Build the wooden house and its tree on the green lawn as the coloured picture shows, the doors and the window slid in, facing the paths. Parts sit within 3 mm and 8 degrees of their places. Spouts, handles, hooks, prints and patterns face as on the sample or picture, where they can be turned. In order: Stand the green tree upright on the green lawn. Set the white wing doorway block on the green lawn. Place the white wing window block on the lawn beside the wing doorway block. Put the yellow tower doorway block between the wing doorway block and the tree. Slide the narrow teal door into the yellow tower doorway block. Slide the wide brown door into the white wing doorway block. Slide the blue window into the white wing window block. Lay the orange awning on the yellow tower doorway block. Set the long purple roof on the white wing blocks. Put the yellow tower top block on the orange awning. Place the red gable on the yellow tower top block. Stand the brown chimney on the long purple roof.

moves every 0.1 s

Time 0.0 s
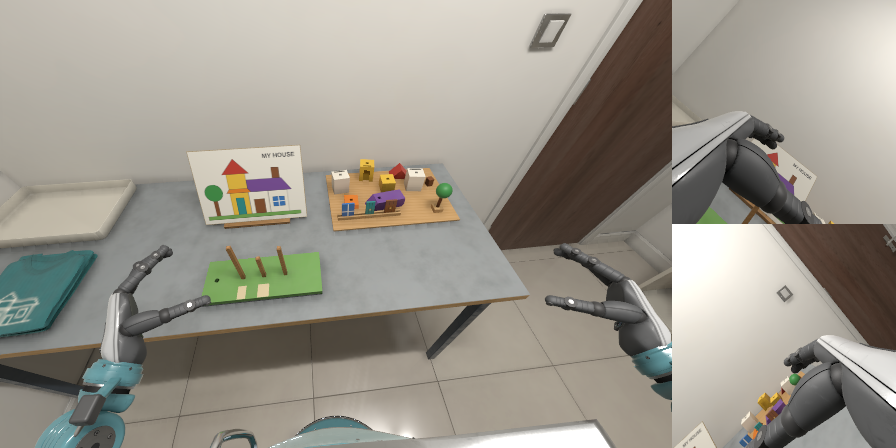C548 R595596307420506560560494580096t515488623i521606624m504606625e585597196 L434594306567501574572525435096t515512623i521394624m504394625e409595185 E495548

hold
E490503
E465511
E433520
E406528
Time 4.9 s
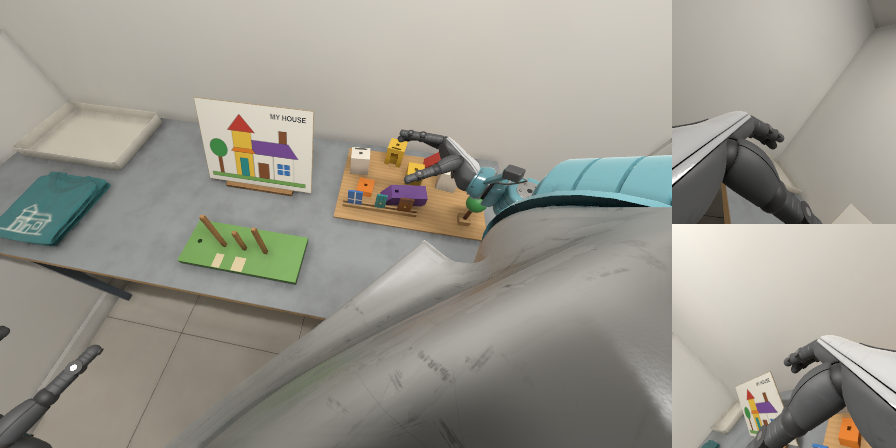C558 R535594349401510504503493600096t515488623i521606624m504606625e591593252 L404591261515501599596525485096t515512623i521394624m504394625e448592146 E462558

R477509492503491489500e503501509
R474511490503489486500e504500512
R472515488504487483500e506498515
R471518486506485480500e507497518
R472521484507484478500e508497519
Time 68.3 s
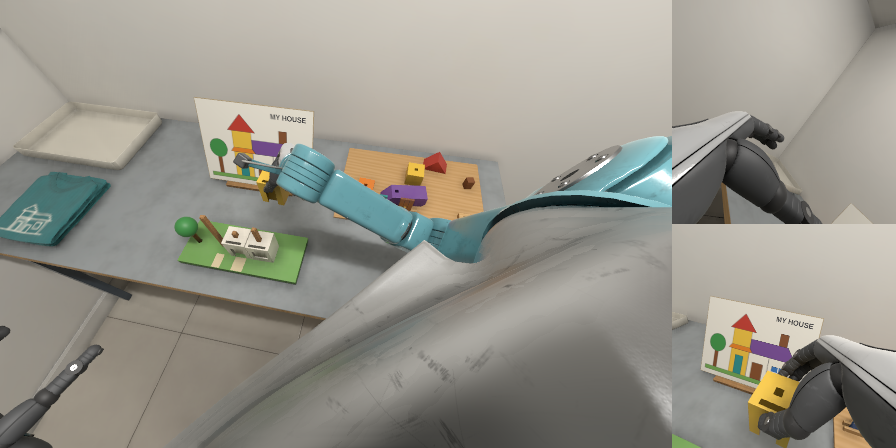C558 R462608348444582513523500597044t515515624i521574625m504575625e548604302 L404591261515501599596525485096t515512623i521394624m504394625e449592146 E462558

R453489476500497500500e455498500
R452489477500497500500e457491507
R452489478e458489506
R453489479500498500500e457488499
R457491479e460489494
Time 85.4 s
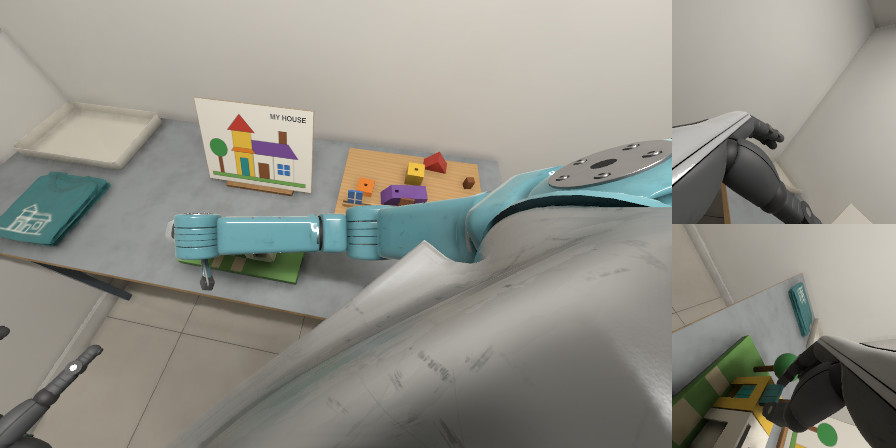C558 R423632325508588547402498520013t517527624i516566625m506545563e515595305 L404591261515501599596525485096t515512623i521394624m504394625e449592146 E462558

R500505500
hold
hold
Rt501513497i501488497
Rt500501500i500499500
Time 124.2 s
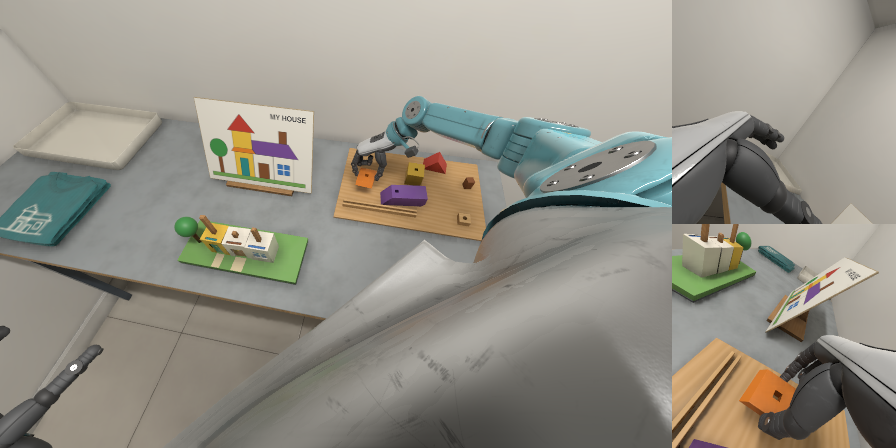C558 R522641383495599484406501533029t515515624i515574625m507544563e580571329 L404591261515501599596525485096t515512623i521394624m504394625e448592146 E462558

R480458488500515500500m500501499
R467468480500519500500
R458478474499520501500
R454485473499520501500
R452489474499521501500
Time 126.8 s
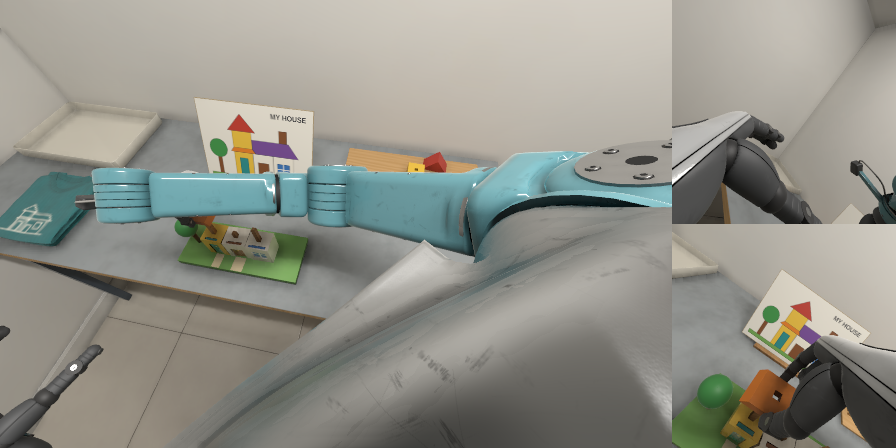C558 R424614331483599503520501598029t515515624i515574625m507545563e499578313 L404591261515501599596525485096t515512623i521394624m504394625e448592146 E462558

hold
R500503501500501500500
R500506501e500498502
R500507500e501497504
R500508500e501497504
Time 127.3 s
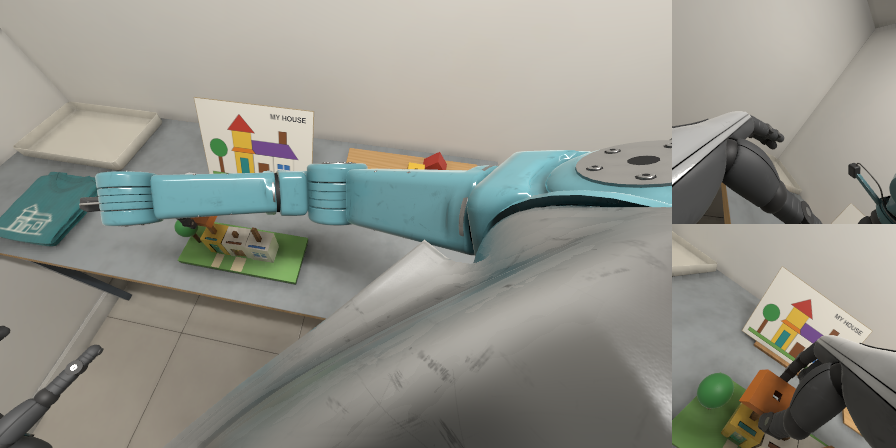C558 R424616331483598503520501598029t515515624i515574625m507545563e499577313 L404591261515501599596525485096t515512623i521394624m504394625e448592146 E462558

R500512500e501497504
R500515500e501497504
R500518500e501498503
R500522500e501498502
R500525500e500499501
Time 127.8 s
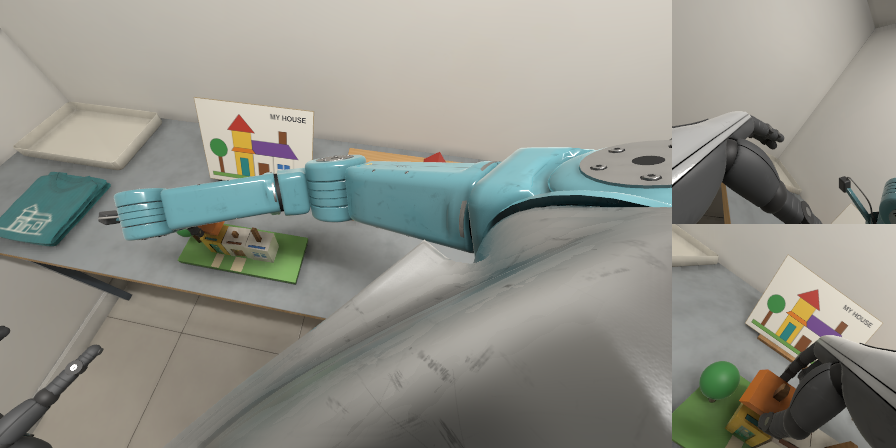C558 R424626331483599503521501598029t515515624i515574625m507545563e500576315 L404591261515501599596525485096t515512623i521394624m504394625e448592146 E462558

R500526500e499500499
R500521500e499500499
R500515500e499500499
R500507500
hold
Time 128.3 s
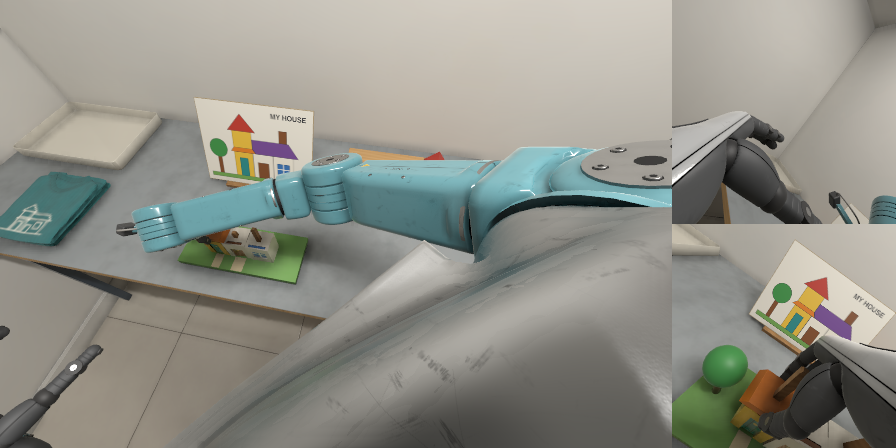C558 R424634331483599503520501598029t515515624i515574625m507545563e499576314 L404591261515501599596525485096t515512623i521394624m504394625e448592146 E462558

hold
Rt502518497i502483497
Rt500505499i500495499
Rt500499500i500501500
Rt500499500i500501500
Rt500498500i500502500
Rt500498500i500502500
Rt500495500i500507500m500499502
Rt500496500i500506500m500499506
Rt500499500
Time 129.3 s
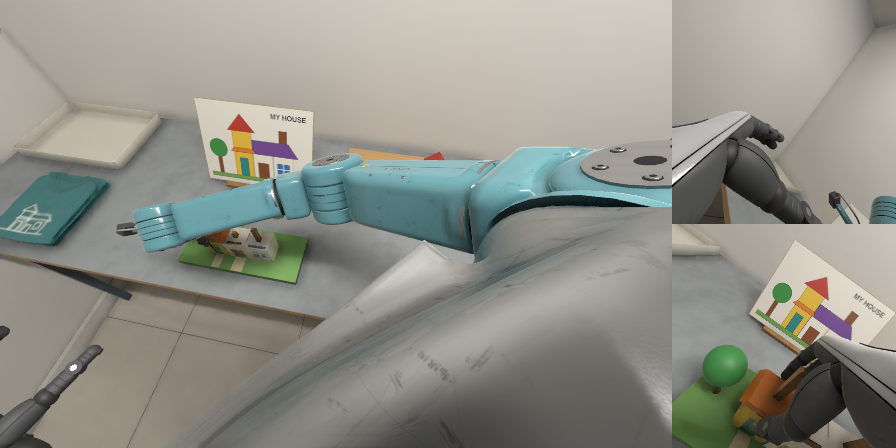C558 R424634331483599503520501598039t515509624i515583625m507544566e499576314 L404591261515501599596525485096t515512623i521394624m504394625e448592146 E462558

Rm500500506
Rm500500506
hold
R500497500
R500487500m499500502
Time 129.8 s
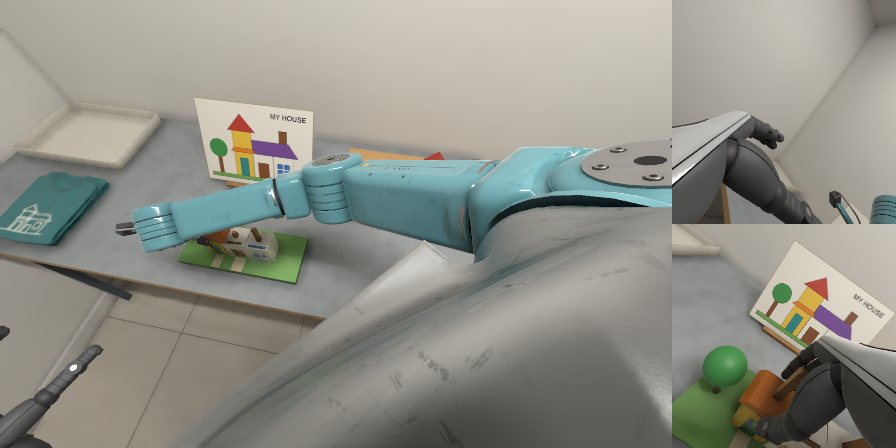C558 R424633331483599503520501598038t515510624i515583625m507544573e499576315 L404591261515501599596525485096t515512623i521394624m504394625e448592146 E462558

R501475500
R503468500
R504468499
R503472500e501489509
R503480499500500500500e501490507
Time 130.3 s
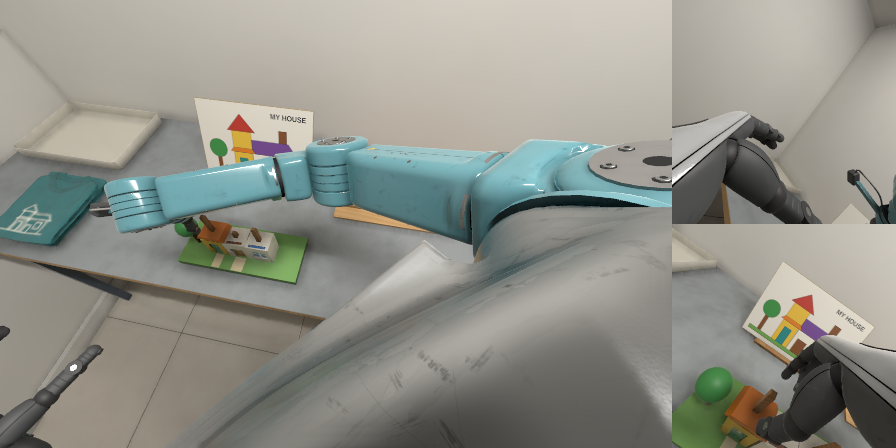C558 R426618331483598503520501598038t515510624i515583625m506544575e500572319 L404591261515501599596525485096t515512623i521394624m504394625e448592146 E462558

R502489500
hold
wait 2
Rt500499500i500502500m500500501
Rt500494501i501508501m500501513
Rt500486501i504516501m499513534
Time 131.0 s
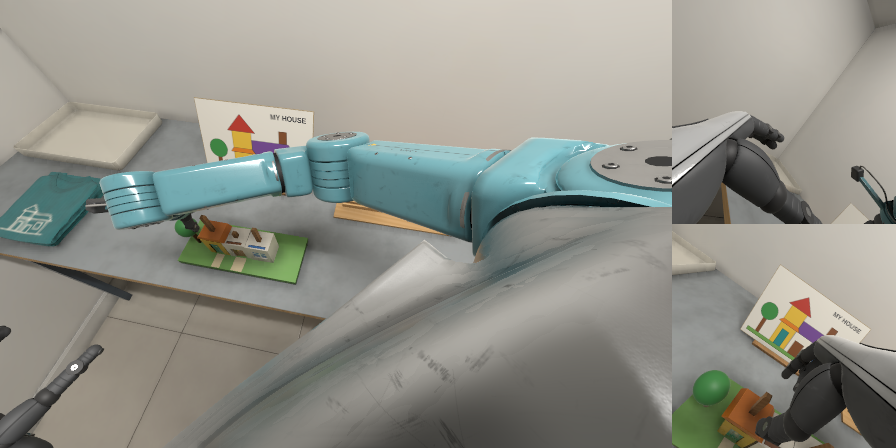C558 R426616331483598503520501598041t515509625i515586626m506543578e500570320 L403591261515501599596525485096t515512623i521394624m504394625e448592146 E462558

Rt500481499i505516500m498542547
Rt500484498i505513498m499554536
Ri503507498m500547516
Rm500527502
Rm500513499
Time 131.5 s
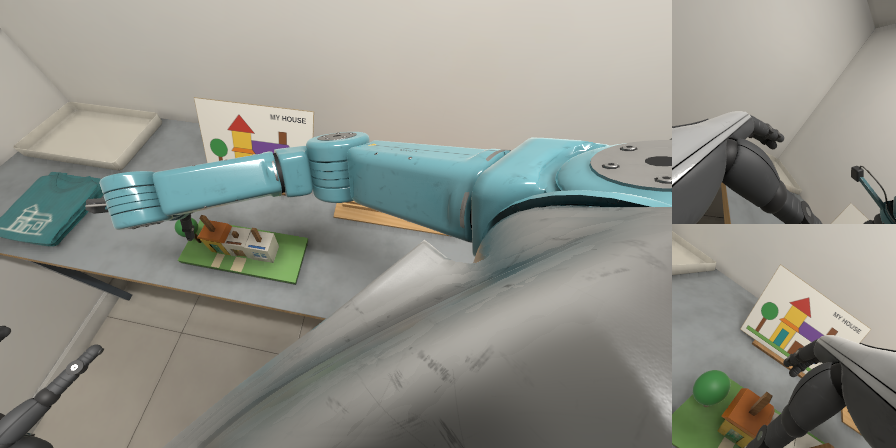C558 R426616331483598503520501598096t515488623i521605625m504601626e501570320 L403591261515501599596525485096t515512623i521394624m504394625e448592146 E462558

hold
Rm500502500
Rt500503501i500499500m500499500
R506499503t500511501i500494501m500493500
R517497509t500516501i500489501m500488500
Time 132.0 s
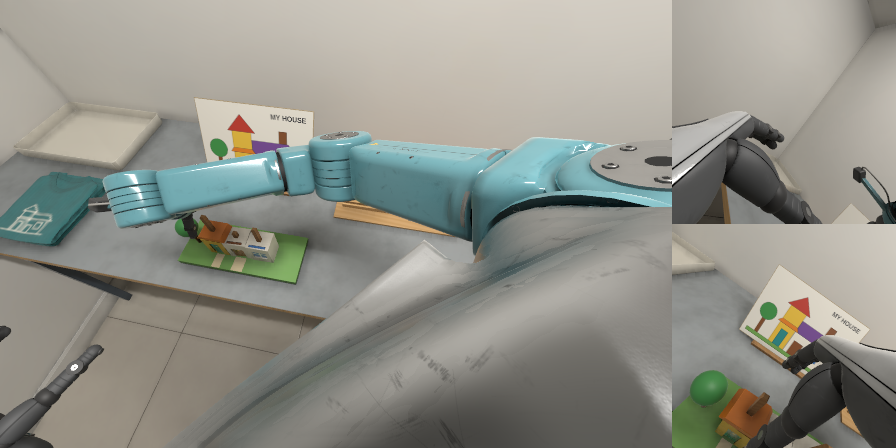C558 R428616332483598503520501598090t515495624i521598626m504602625e501571321 L404591261515501599596525485096t515512623i521394624m504394625e448592146 E462558

R529500515500500499500i500492499m500488500
R539504520500500497500t500510500i500495499m500488500
R545507523499499495500i500493499m500490500e539503523
R546508524498498493500t500504500i500496500m500495500e539499521
R546509523498498491500i500496500m500497500e537498517
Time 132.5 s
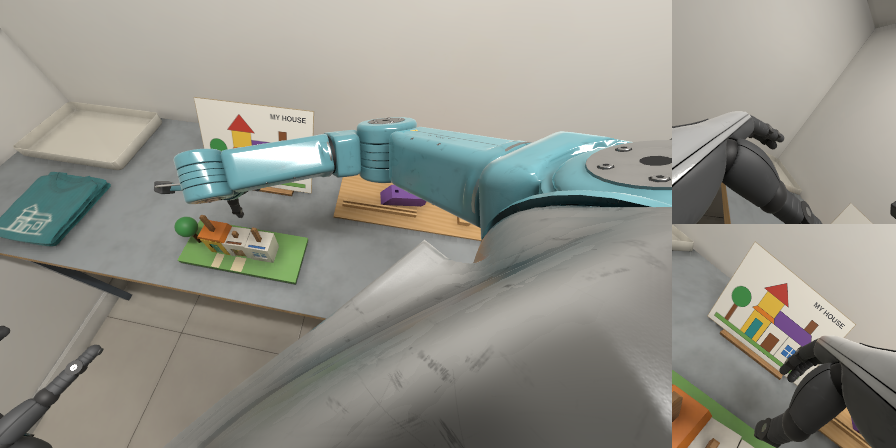C558 R450618342490600501518501598065t515508624i521588626m504587625e519572331 L403591261515501599596525485096t515512623i521394624m504394625e448592146 E462558

R546509521498498490500i500501500m500499500e536498514
R547510519499498490500t500506500i500497500m500498500e536497512
R548509519499498490500t501500500i500498500m500499500e536496511
R548510517498498490500t500503500m500498500e536495509
R548510516498498490500t500497500i500499500m499500500
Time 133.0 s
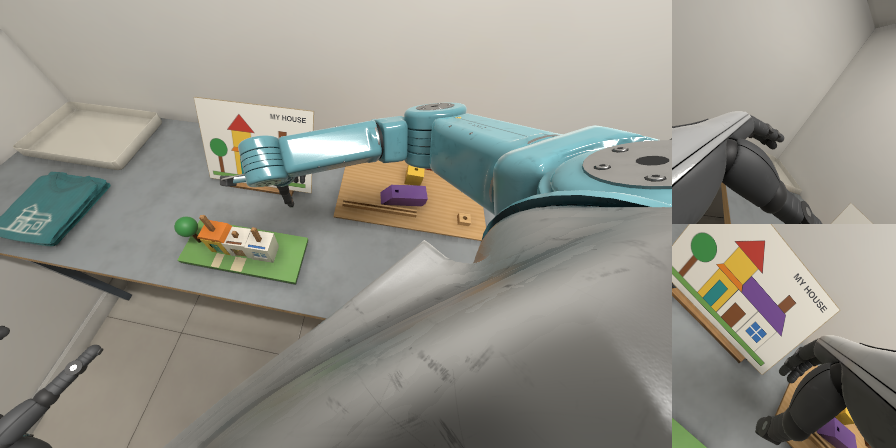C558 R476623352508600498515500599060t515511624i521586626m504585625e539570338 L404591261515501599596525485096t515512623i521394624m504394625e448592146 E462558

R548510514499498491500m499500500
R549511513499498491500m500501500
R549511514499498490500t500499500
R548512514499498490500e532490500
R548513513499498491500
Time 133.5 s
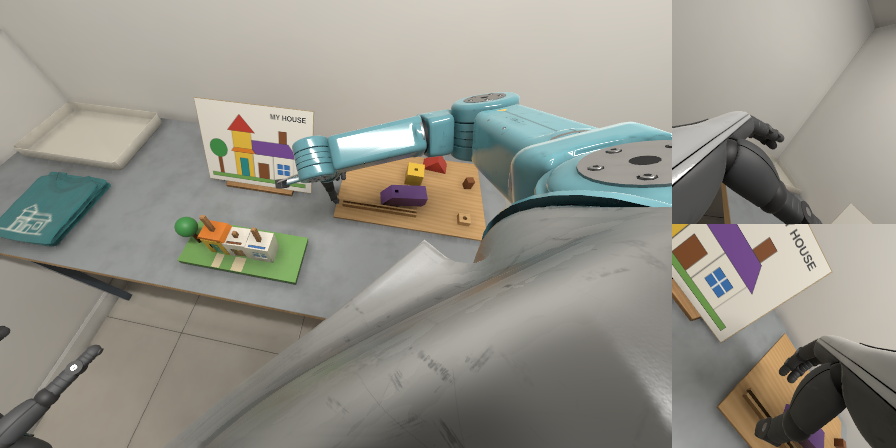C558 R500629359524597497511500599062t515508624i521585626m504586625e558567338 L404591261515501599596525485096t515512623i521394624m504394625e448592146 E462558

R548513513499498491500
R548514513499498490500
R548515514500498490500
R548515514500498491500
R548516513500499491500
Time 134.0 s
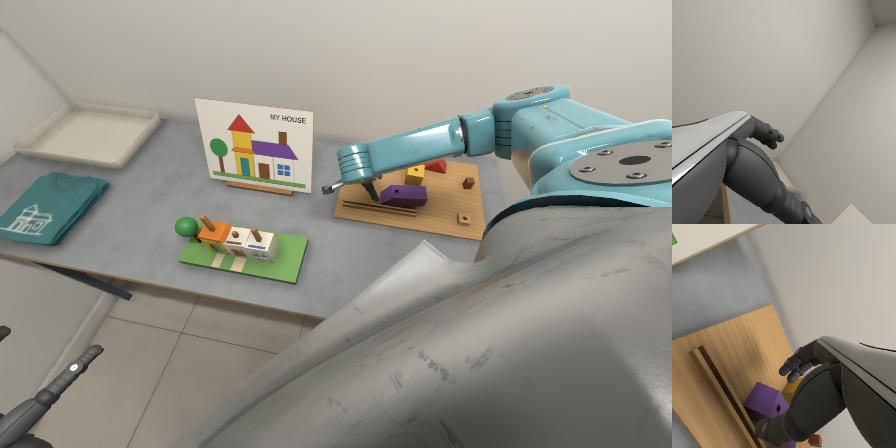C558 R527636366540592497507500600062t515508624i521585626m504586625e573563336 L404591261515501599596525485096t515512623i521394624m504394625e448592146 E462558

R545515512500499493500e520491495
R540513510500499496500
R533510509500499498500
R525508507
R516505504
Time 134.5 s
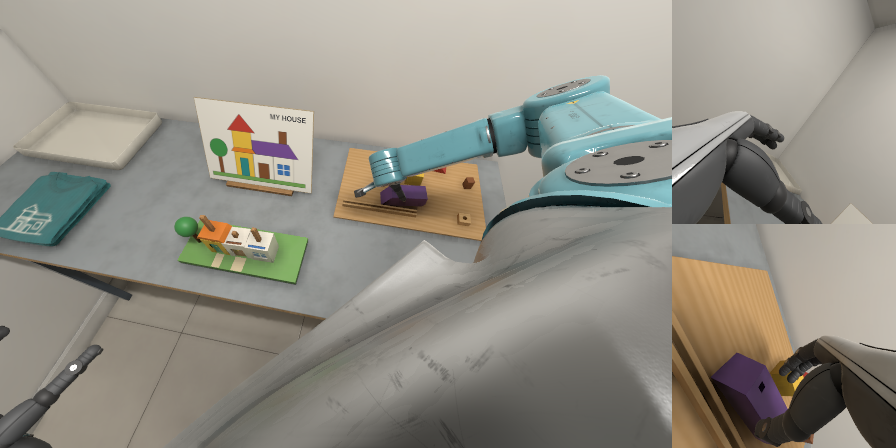C558 R548643371547588498506500600062t515508624i521585626m504586625e582559333 L404591261515501599596525485096t515512623i521394624m504394625e448592146 E462558

R507502502
hold
hold
R500502500t500501500m500499500
R501509500
R503517500499501500500t500507500i500496500m500498500
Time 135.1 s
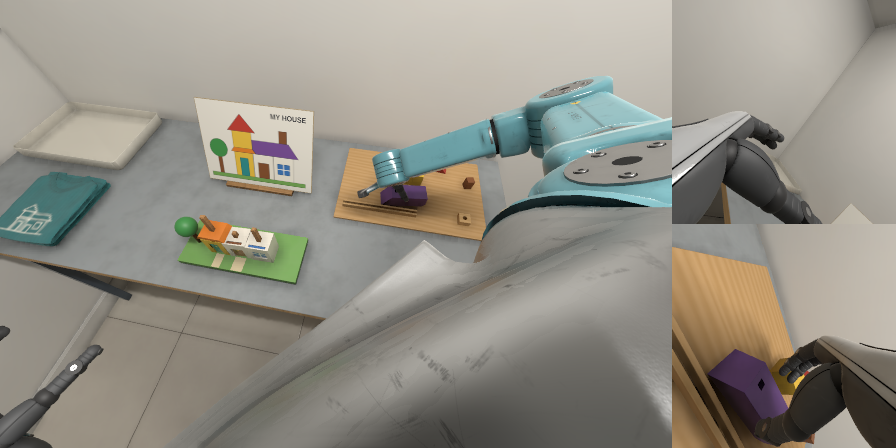C558 R549644372547588498506499600061t515509624i521585626m504585625e583560332 L404591261515501599596525485096t515512623i521394624m504394625e448592146 E462558

R504520499t500502500i500498500m500498500
R503517499500500500500t500504500i500497500m500498500
R502510499t500499500i500499500m500498500
R501503500
hold
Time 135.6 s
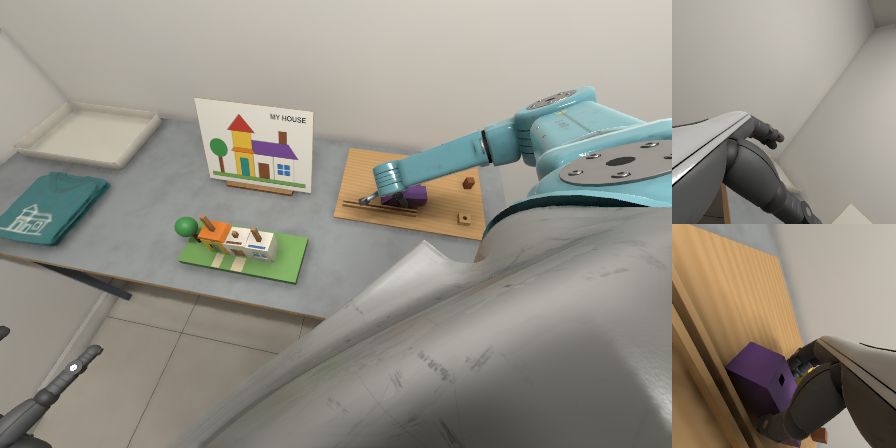C558 R550651371547588497506500600055t515512624i521582626m504582625e581563332 L404591261515501599596525485096t515512623i521394624m504394625e448592146 E462558

hold
Rt500505500i500495500m500495500
hold
Ri500495500m500495500
Rt500504500i500495500m500495500
Rt500507499i500495499m500498499
Rt501517497i500490498m500496498
Rt502525495i500486497m500493498
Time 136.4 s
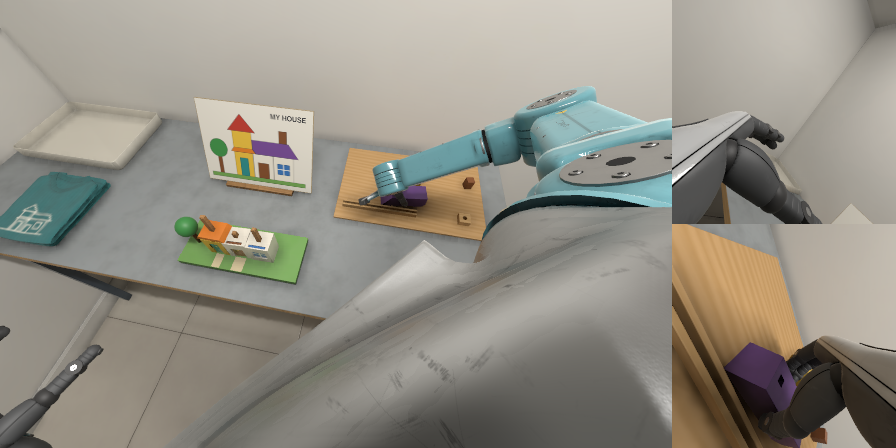C558 R550651371547588497506500600045t515517624i521577625m504577625e581563332 L404591261515501599596525485096t515512623i521394624m504394625e448592146 E462558

hold
Rt502524495i499484497m500491498
hold
hold
R496486500500499500500
R489473498500496500500
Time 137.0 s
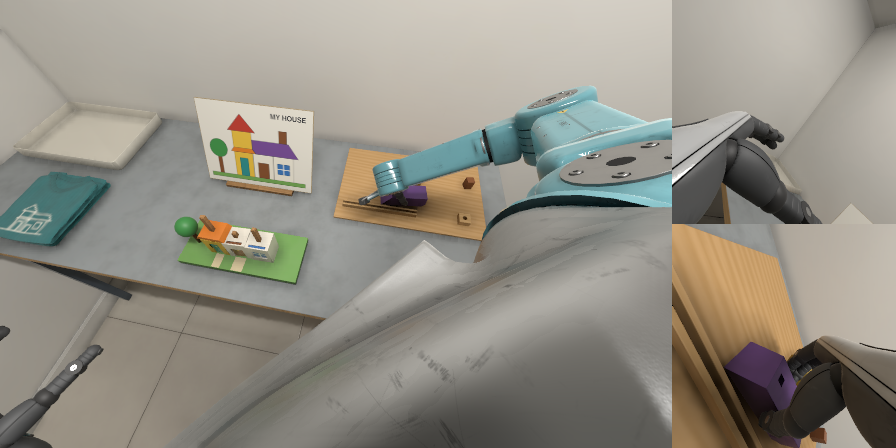C558 R550651371547588497506500600044t516517624i521576625m504577625e582562332 L404591261515501599596525485096t515512623i521394624m504394625e448592146 E462558

R476466495500489500500
R464467493500481500500
R460469492500475500500e500489504
R461472491500471500500e501488503
R463474492500470500500
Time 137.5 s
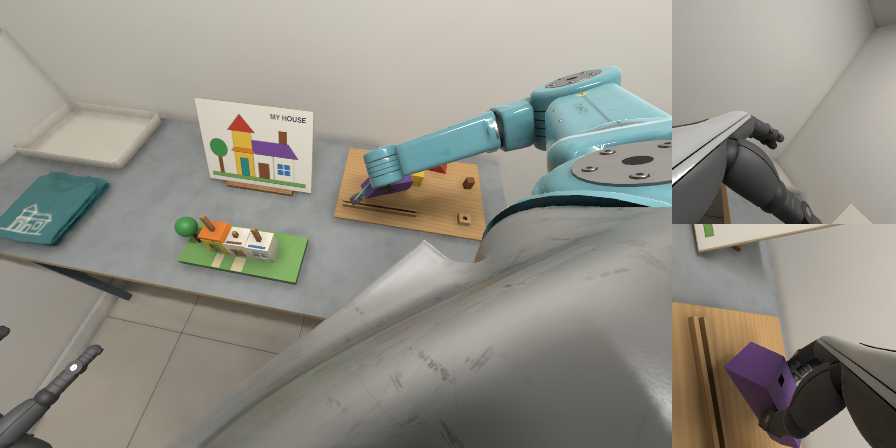C558 R532633368545588514469500595044t516517624i521576625m504577625e584556333 L404591261515501599596525485096t515512623i521394624m504394625e448592146 E462558

R463475492500470500500
R463475491500470500500
R463475491500470500500
R463476491500470500500
R463477490500470500500
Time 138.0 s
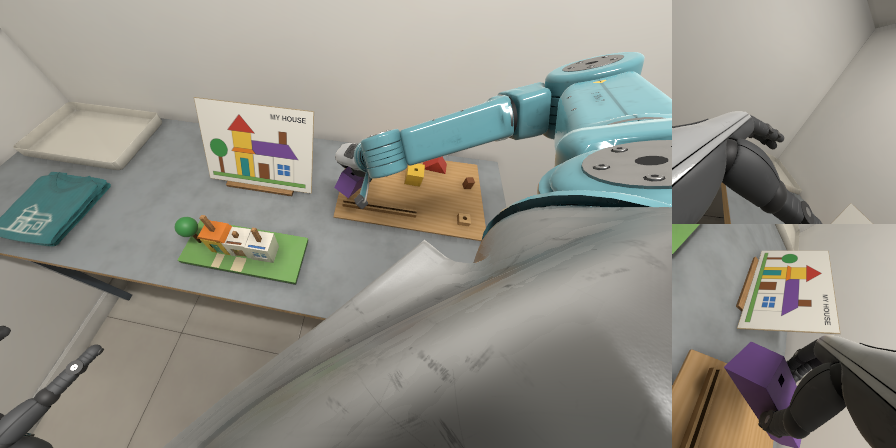C558 R514621365532588534427500569044t516517624i521576625m504577625e585551334 L404591261515501599596525485096t515512623i521394624m504394625e448592146 E462558

R463477490500470500500t500524494i500484497
R463476490500470500500
R463477490499470500500
R463478489499470500500e491488508
R463478489500469501500
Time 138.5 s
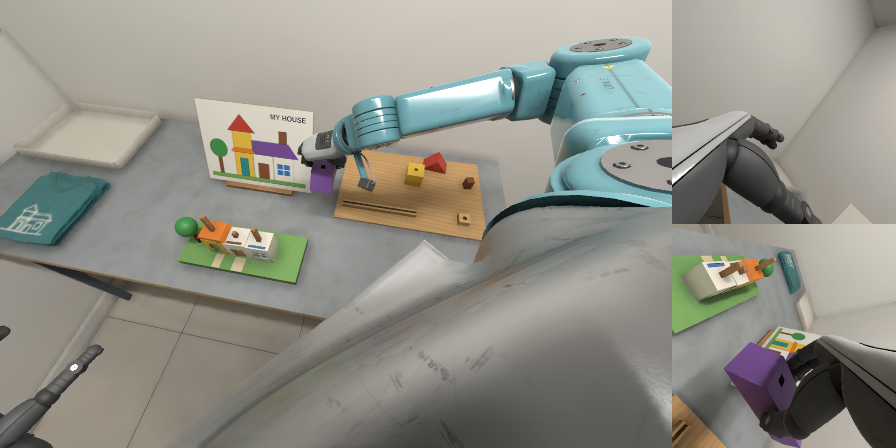C558 R491608359507588546401500514044t515517624i521576625m504577625e582547336 L404591261515501599596525485096t515512623i521394624m504394625e448592146 E462558

R464479488500469501500
R464481484500470500500
R464482482500470500500
R465485479500470500500
R466487477500470500500
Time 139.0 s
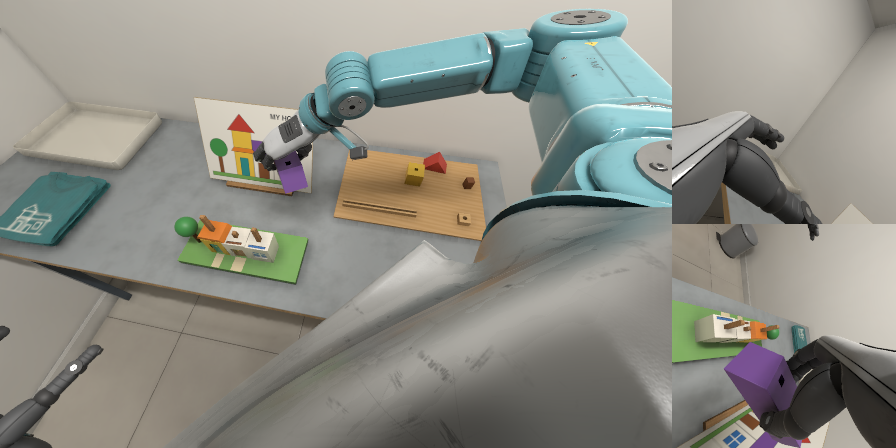C558 R471598351481588543409500459044t515517624i521576625m504577625e572542342 L404591261515501599596525485096t515512623i521394624m504394625e449592146 E462558

R467490473500469500500
R469493470500469500500
R471497467500470500500
R472502467500470500500
R475512469500469500500t502524495
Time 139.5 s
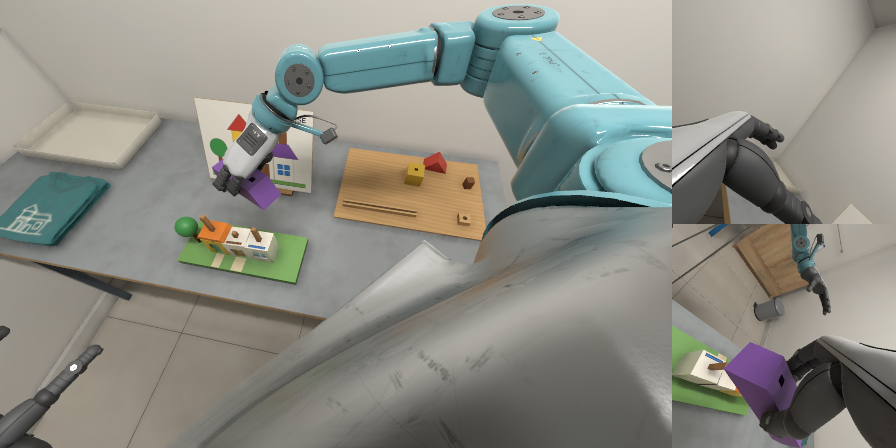C558 R453595334461588526444500417044t515517624i521576625m504577625e554544346 L404591261515501599596525485096t515512623i521394624m504394625e448592146 E462558

R478523473500470501500
R486534483500476501500e471522496
R494540494500483500500e480522494
R500535499501491500500e489518495
R501527500501496500500e495513496
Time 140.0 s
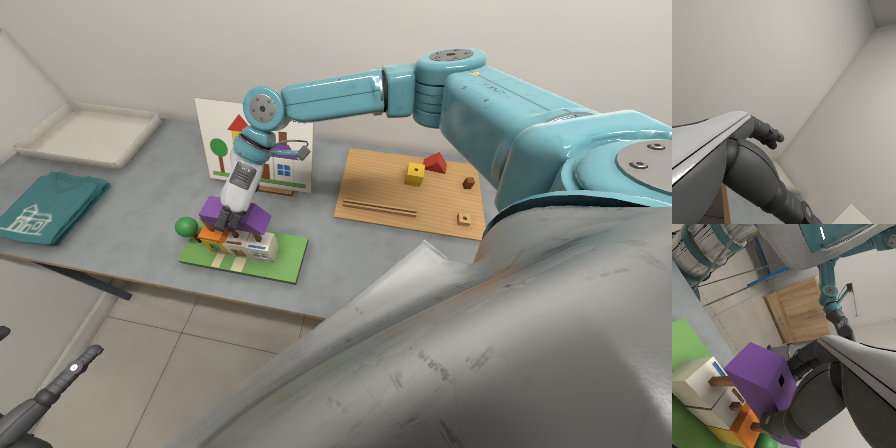C558 R447612326454588509479499402044t515517624i521576625m504577625e540555344 L404591261515501599596525485096t515512623i521394624m504394625e448592146 E462558

R500514500
R500505500
hold
hold
R501502500499500501500
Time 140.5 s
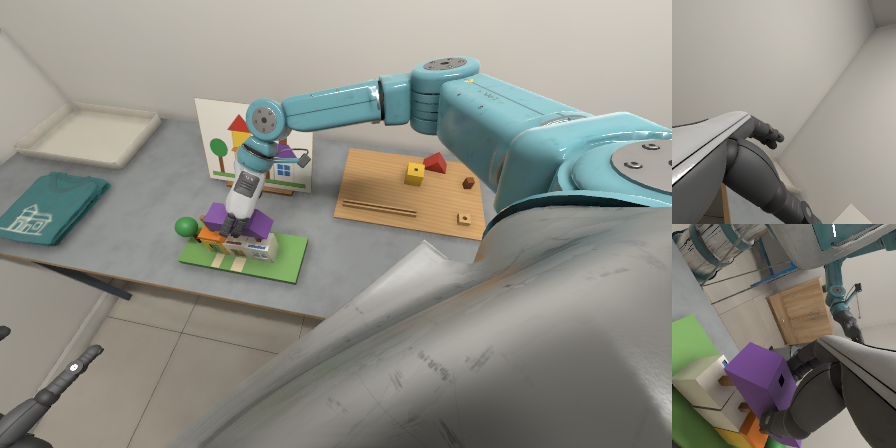C558 R446616326454588509480500402044t515517624i521576625m504577625e539557343 L404591261515501599596525485096t515512623i521394624m504394625e448592146 E462558

R502505500
R502506501
R500506501500501500500
R500508500
R500511499
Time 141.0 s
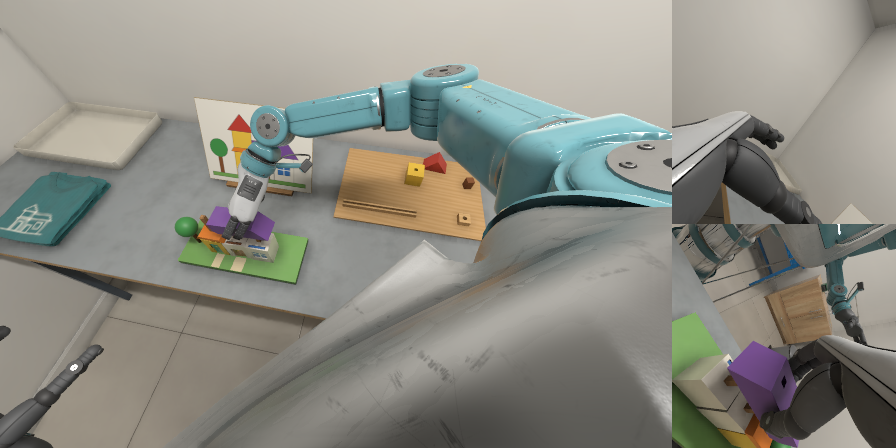C558 R447619326453588509479499402044t514517624i521576625m504577625e540559343 L404591261515501599596525485096t515512623i521394624m504394625e448592146 E462558

R501515500t504524495
R502519500
R503521499
R502522500
R501521500
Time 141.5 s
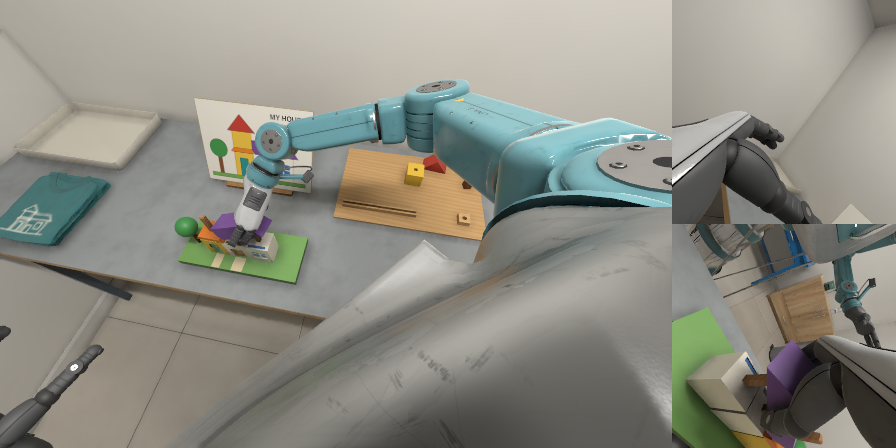C558 R447627326453588509479499402041t514518624i521571625m504577625e538564341 L403591261515501599596525485096t515512623i521394624m504394625e448592146 E462558

R500516499t504525494m501489498
Rt502521495m500487498
R499503497t500512497i500495499
R498503497t499510498i500494499
hold
hold
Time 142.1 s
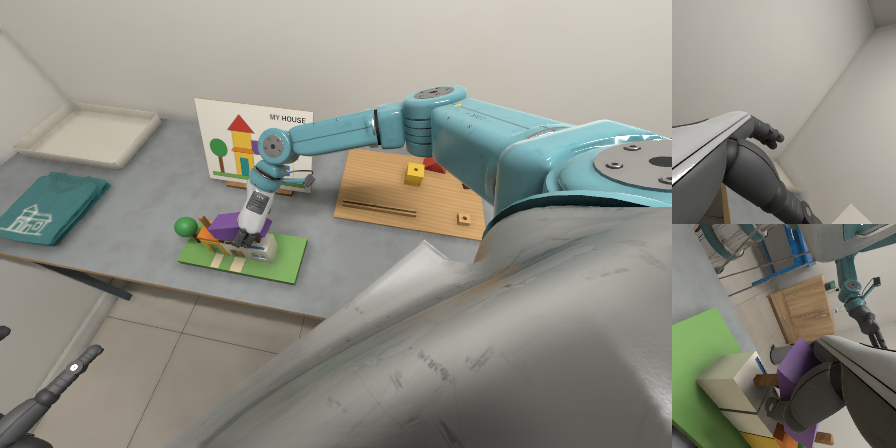C558 R447631327453588509479499402017t517532622i521562623m504567624e538566340 L403591261515501599596525485096t515512623i521394624m504394625e448592146 E462558

R498489498e500491504
R499474498e502483507
R499458498e505478509
R501452500e506476509
R500454500e504477507
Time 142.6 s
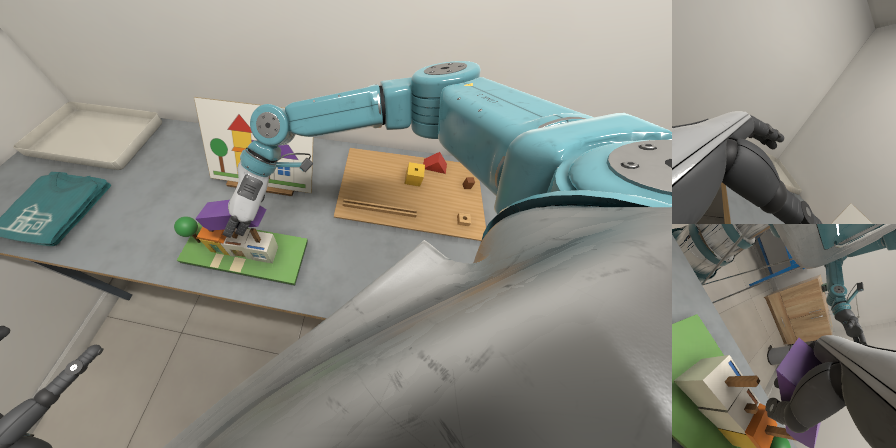C558 R447615326454588509479499402017t517532622i521562623m504567624e540557343 L404591261515501599596525485096t515512623i521394624m504394625e448592146 E462558

R499459500e503480505
R500467500e502485504
R500476500t499511497e501489503
R500487500
hold
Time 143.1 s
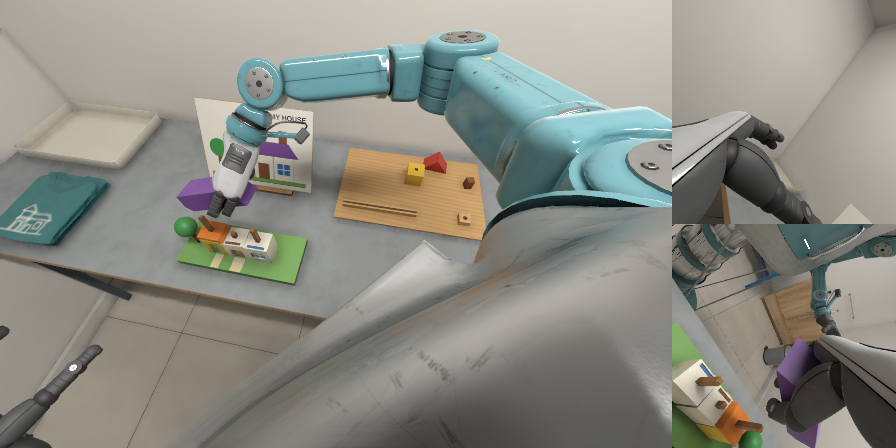C558 R447600326454588509479499402017t516532622i521562623m504567624e541549345 L404591261515501599596525485096t515512623i521394624m504394625e448592146 E462558

hold
hold
R500499500
R500498500
hold
hold
